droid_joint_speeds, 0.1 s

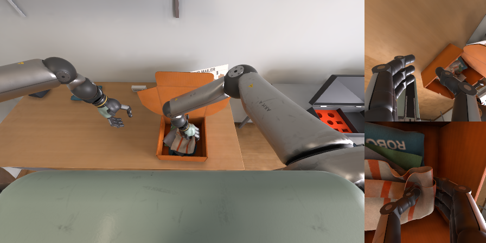R joints 81 -5 -126 83 -76 -4 -88, 420 -65 896, -1 -37 -93, 1 -93 37, 17, tips 0 -18 145, 23 16 146, 0 17 147, -23 17 147. L joints 101 69 -113 119 -66 3 -96, 449 303 1073, 5 -21 -98, 56 -80 20, 40, tips 0 29 145, 23 -28 147, 0 -28 147, -23 -28 147. Torso joints 909. Base. Head 0 60. Camera 122 3 1618, 49 0 -87, 0 -100 0

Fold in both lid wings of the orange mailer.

[0.01, -0.01, -0.05, 0.02, -0.06, -0.02, 0.04, 0.76, 0.000, 0.000, 0.000, 0.000, 0.000, 0.000, 0.000, 0.000, 0.000, 0.000, 0.000, 0.000, 0.00, 0.00, 0.00, 0.00, 0.00, 0.00, 0.00, 0.68, 0.000, 0.000, 0.000, 0.000, 0.000, 0.000, 0.000, 0.000, 0.000, 0.000, 0.000, 0.000, -0.001, 0.000, 0.000, 0.00, 0.00, 0.00]
